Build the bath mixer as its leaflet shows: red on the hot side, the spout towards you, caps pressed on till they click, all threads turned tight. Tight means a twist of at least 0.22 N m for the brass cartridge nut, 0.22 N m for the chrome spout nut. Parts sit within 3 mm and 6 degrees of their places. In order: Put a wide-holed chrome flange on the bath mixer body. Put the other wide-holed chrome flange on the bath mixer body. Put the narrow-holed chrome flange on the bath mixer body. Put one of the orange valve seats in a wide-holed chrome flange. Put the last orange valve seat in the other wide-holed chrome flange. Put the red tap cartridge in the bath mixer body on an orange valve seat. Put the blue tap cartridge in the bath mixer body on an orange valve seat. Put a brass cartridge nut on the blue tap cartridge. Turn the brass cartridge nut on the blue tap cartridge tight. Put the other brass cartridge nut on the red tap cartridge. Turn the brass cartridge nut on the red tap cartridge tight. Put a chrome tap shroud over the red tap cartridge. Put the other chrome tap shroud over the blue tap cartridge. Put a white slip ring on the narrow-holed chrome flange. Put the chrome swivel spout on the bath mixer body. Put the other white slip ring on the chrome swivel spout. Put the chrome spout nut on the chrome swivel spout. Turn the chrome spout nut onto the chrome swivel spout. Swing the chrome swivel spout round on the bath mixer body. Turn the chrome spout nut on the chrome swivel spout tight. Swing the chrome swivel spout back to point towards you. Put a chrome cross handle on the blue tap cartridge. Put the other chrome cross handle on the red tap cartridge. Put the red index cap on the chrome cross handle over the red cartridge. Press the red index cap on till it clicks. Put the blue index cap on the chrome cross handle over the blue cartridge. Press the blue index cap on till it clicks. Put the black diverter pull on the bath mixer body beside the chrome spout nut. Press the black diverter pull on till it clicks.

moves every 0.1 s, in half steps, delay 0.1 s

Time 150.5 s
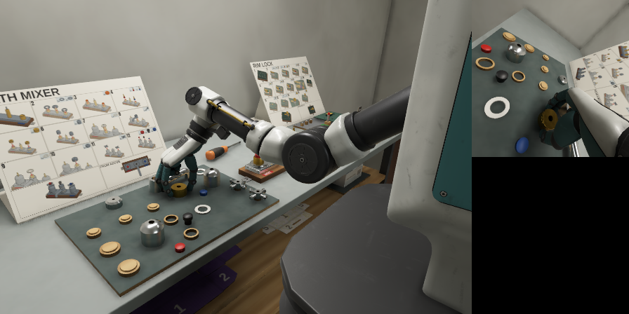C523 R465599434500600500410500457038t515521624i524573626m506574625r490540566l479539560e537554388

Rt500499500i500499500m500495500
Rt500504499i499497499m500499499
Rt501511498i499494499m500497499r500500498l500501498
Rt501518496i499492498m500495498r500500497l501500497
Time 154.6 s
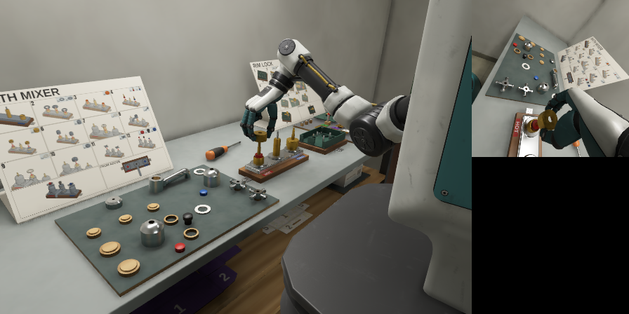C523 R518574468500600500406500465033t515522624i524570626m506570625r490542556l478542551e578550415

R500524497
R501528499
R501526496
R500520497
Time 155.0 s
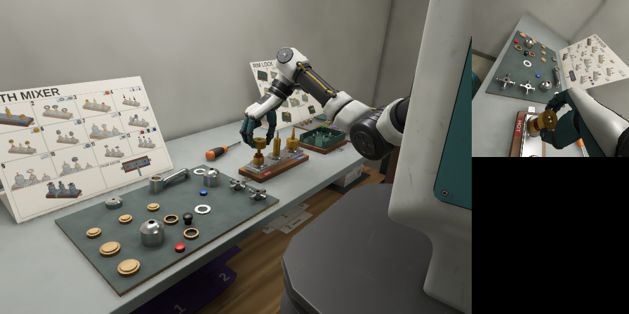C523 R518579468500600500406500465033t515522624i524570626m506570625r490542556l478542551e578552414

R500518497
R500520497
R500520497
R500518497
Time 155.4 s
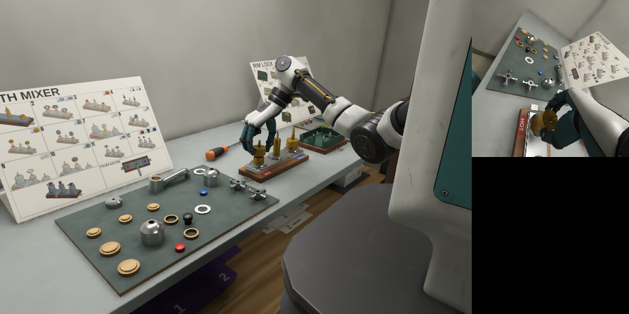C523 R518585468500600500406500465033t515522624i524570626m506570625r490542556l478542551e578553413

R501510496
hold
hold
R500496497500542500500t501515497i499492498m499493498r500501500
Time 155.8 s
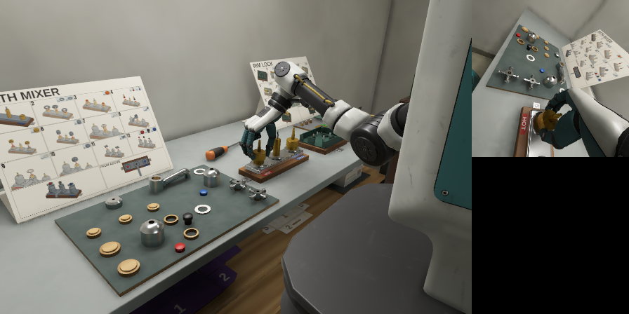C523 R518588468500600500406500465033t515522624i524570626m506570625r490542556l478542551e578554412

R500498497501584499500t501513497i500493498m499494498
R500496497501600499500t501512497m500495498
R500496497501602501500t501511498i499494499m500496498
R499498499501602501500t502512498i499493499m500494498
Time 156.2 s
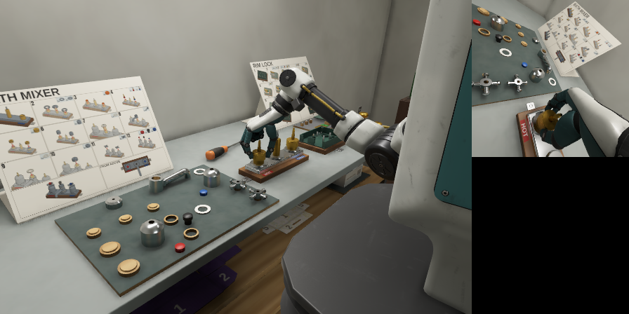C523 R518588468501600500401501511033t514522624i525570625m506570625r490543556l478542551e586561406

R499496496501602501500t502516497i498492499m500493498
R500496497500602500500t503518496i499491498m500492498
R500496497501604499500t503517496
R499496499501602499500t503515497i499492498m500493498
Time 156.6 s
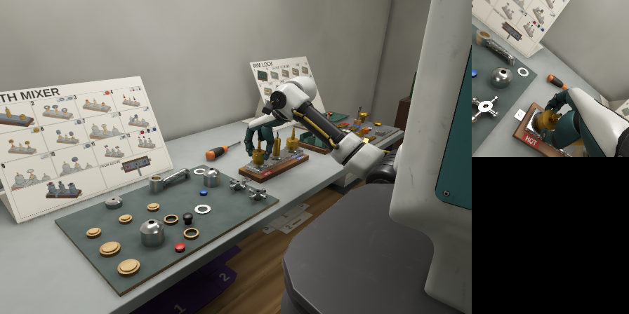C523 R518588468499600499434500575033t514522624i524570626m506570625r490543556l478542551e581570393

R499496496501602499500t502513497m500494498
R499496496500602497500i498494498
R499496499500602497500t502512498
R499496499500602500500
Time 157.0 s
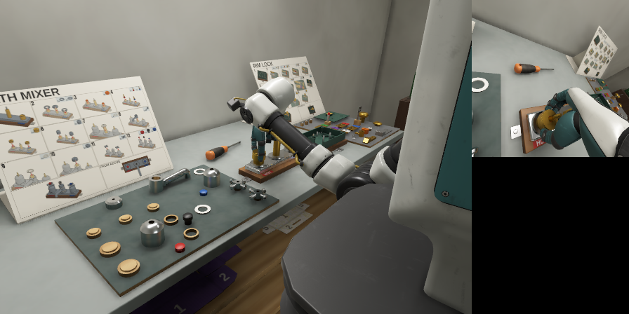C523 R518588468499600500503500600033t514522624i525570626m506570625r490543556l478542551e562571384

R499496496500604500500t503516497i499491499m499493498
R499496496500604497500t504518496m499492498
R499496496500594497500t503514497i499493499m500494498
R500494497499560499500t500504499i499497499m501498499
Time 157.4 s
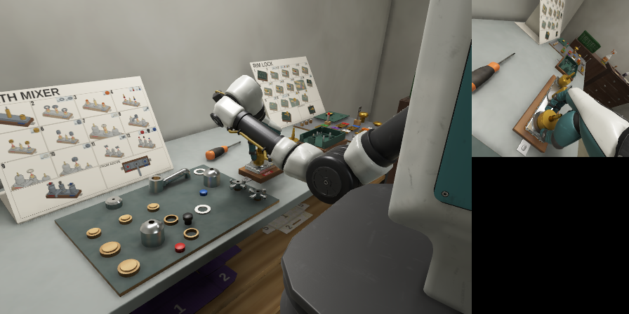C523 R518588468499600500569500572033t515523624i524570626m505570625r490543556l478542551e548562388

R501494499499516499500t499498500i500501499m501501500
R501496499500458500500t500496500i500503499m500503500
R503496497500412500500t500497500
R504496496500390500500
